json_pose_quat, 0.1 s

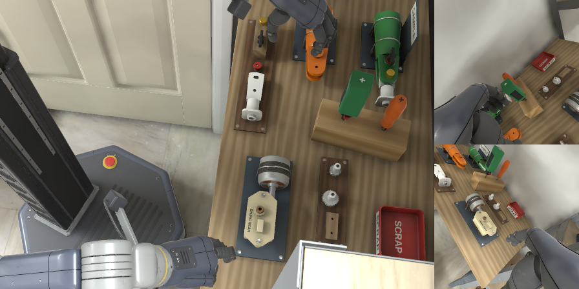R 421 -107 998, 0 0 -100, 70 71 0, 96, tips 15 -12 123, 24 105 124, 6 106 125, -10 40 66, -21 39 60. L 406 309 1105, 0 1 -100, -98 -17 0, 62, tips 15 -8 125, 21 -86 125, 4 -86 125, -12 -86 122, -27 -88 109. Base. Camera 544 -262 1935, -18 36 -91, 88 47 1
{"right": {"position": [0.421, -0.107, 0.998], "rotation": [0.000, 0.381, 0.925, -0.001], "gripper": 0.096, "thumb": [0.015, -0.012, 0.123], "index": [0.024, 0.105, 0.124], "middle": [0.006, 0.106, 0.125], "ring": [-0.010, 0.040, 0.066], "little": [-0.021, 0.039, 0.060]}, "left": {"position": [0.406, 0.309, 1.105], "rotation": [0.001, -0.766, 0.642, 0.002], "gripper": 0.062, "thumb": [0.015, -0.008, 0.125], "index": [0.021, -0.086, 0.125], "middle": [0.004, -0.086, 0.125], "ring": [-0.012, -0.086, 0.122], "little": [-0.027, -0.088, 0.109]}, "base": [0.000, 0.000, 0.000]}

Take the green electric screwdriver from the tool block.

{"right": {"position": [0.420, -0.108, 0.998], "rotation": [0.001, 0.381, 0.925, 0.000], "index": [0.024, 0.106, 0.124], "middle": [0.005, 0.106, 0.125]}, "left": {"position": [0.405, 0.308, 1.105], "rotation": [0.002, -0.766, 0.642, 0.002], "gripper": 0.063, "thumb": [0.015, -0.008, 0.124], "middle": [0.004, -0.085, 0.125]}, "base": [0.035, 0.008, 0.004]}
